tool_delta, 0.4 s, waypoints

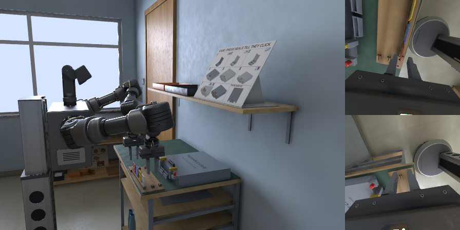R -93 467 1128, 0 100 1, -92 1 -38, 27. L -218 488 1372, 1 100 -1, -92 0 -39, 26. Base. Camera 1381, 0 17 99, 100 -1 0

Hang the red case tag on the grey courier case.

R500500500500500500500 L500500501500500500490
